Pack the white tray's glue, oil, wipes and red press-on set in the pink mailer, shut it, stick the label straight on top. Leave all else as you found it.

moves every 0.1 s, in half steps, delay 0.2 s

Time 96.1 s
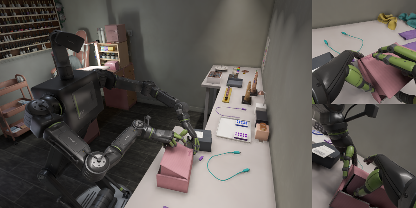C527 R520663443551586499583450474096t516491623i524604625m506604626r490540566l478539559e438633383 L534673451458579456414480547096t515510623i523395624m506395625r490460566l479461559e483621540

R432486467491508515500t499498500 L524462521i500501501m500499500
R428486458488508517500t499496500e491488471 L528438545i500498500
R444488465489506515500e494486477 L522440546i500496499
R471492484t500498500 L508468523
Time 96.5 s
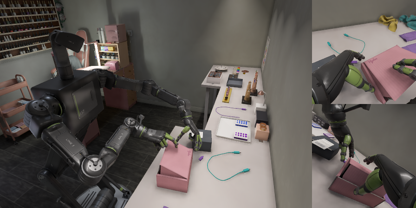C527 R507662439544589492585455473096t515493624i524604625m506604626r490540566l478539559e435634380 L538667454457579456414480547096t515510623i523399626m506397625r490460566l479461559e484619540

R491496498499502504500
L498500500
R500498498500500500500
R496504499 L497496497502498493500t500485501i500513501m500512500
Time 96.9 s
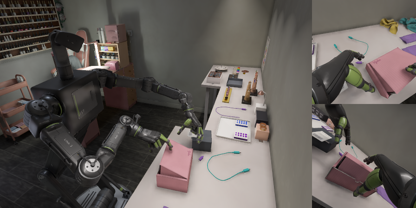C527 R502661436539591488587460472096t515490624i524604625m506604626r490540566l478539559e435633377 L541661459457579456414480547096t515511623i523396625m506396625r490460566l479461559e484616543

R493514498500496500500 L498490492504496483500t500484501
R487526499 L500488492503494472500i500512500m500512500
R482536500500498500500 L500486490506494466500t500489500i500509499m500512500e495486522
R482542502 L497486488507494463500t500487500i500510500m500512500e497486519
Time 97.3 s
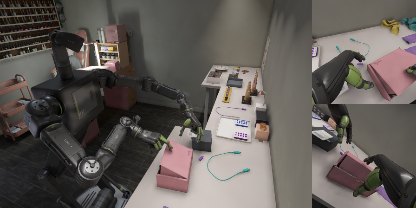C527 R501663436539591488588460474096t515490624i524604625m506604626r490540566l478539559e434633376 L541661459466583457412487545075t515497625i523408626m506406625r490460566l479461559e483615545

R486542501 L499486488505494464500t500487500i501511500m500512500e496492516
R490536500m500499500 L499488488505494464500t499500500i501503500m500504500e494504510
R494530500 L499486486505494462500t500493499i500504499m500504499r500500499l500500499
R496524499i500499501 L499488486505494462500t500498500i500505500m500505500r499500500l500500501
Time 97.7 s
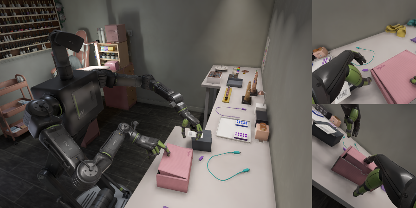C527 R498672437539591488588459474096t515490624i524605625m506605625r490540566l478539559e431637376 L542659457492591459409510540049t515484625i524420626m506420625r490460566l479461559e482613550

R496518501m500499500 L501490487507494463500t500497500i500505500r500500501
L501490487507494463500t500497500i500502500m500502500r500500501l500500501
R498496499i500499500 L501490487505494464500t501482497i499508499m500508498r500500498l500499498
R498474499m500498500e509486494 L499488488504494466500t500494499i500503499m500503499r500500499l500500499
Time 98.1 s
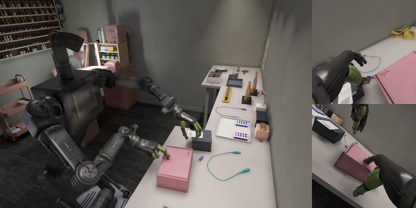C527 R498677437539591488588459474096t515490624i524604625m506605625r490540566l478539559e429640377 L544656454520591464414534537042t515482624i524424625m506425625r490460566l479461560e481617550

R498444499m500499500e516476492 L498490490503494472500t500503500i500500501m500500501
R498444499e515478492 L499494496502496483500m500496501r500500501
R498470499i500505499m500501500 Li500498501
L500496498501500498500
